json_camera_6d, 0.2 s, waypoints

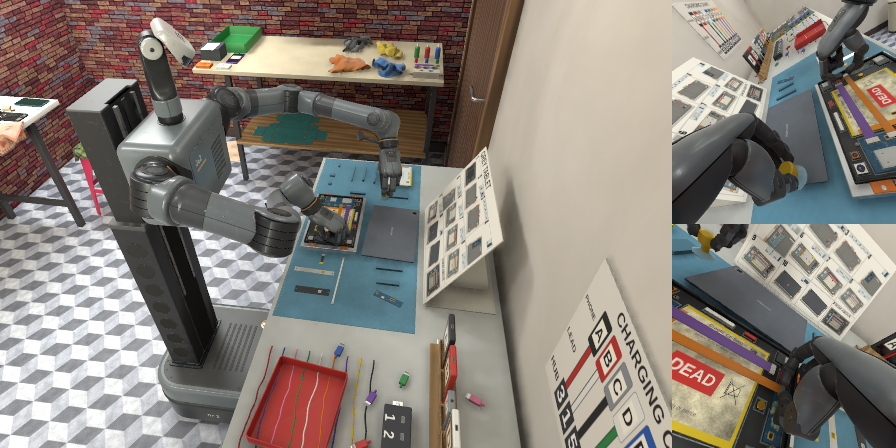R -7 53 1358, 1 76 65, 95 19 -23, 0, tips 17 35 108, 25 57 109, 6 44 70, -13 40 62. L 164 -115 1460, -2 77 63, -18 -63 76, 14, tips 17 -29 124, 25 -60 125, 6 -59 125, -14 -43 56. Base. Camera 950, -1 -76 -65
{"right": {"position": [-0.007, 0.053, 1.358], "rotation": [0.298, -0.627, 0.719, 0.954, 0.187, -0.233], "gripper": 0.000, "thumb": [0.017, 0.035, 0.108], "index": [0.025, 0.057, 0.109], "middle": [0.006, 0.044, 0.070], "ring": [-0.013, 0.040, 0.062]}, "left": {"position": [0.164, -0.115, 1.460], "rotation": [-0.983, 0.099, -0.153, -0.181, -0.627, 0.758], "gripper": 0.014, "thumb": [0.017, -0.029, 0.124], "index": [0.025, -0.060, 0.125], "middle": [0.006, -0.059, 0.125], "ring": [-0.014, -0.043, 0.056]}, "base": [0.000, 0.000, 0.000]}

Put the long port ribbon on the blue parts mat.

{"right": {"position": [-0.007, 0.049, 1.354], "rotation": [0.298, -0.628, 0.719, 0.955, 0.186, -0.233], "gripper": 0.000, "thumb": [0.018, 0.041, 0.105], "index": [0.024, 0.051, 0.106], "middle": [0.006, 0.044, 0.068], "ring": [-0.013, 0.040, 0.059]}, "left": {"position": [0.164, -0.115, 1.460], "rotation": [-0.983, 0.099, -0.153, -0.181, -0.627, 0.758], "gripper": 0.000, "thumb": [0.022, -0.063, 0.110], "index": [0.023, -0.036, 0.115], "middle": [0.006, -0.045, 0.118], "ring": [-0.014, -0.043, 0.056]}, "base": [0.000, 0.000, 0.000]}
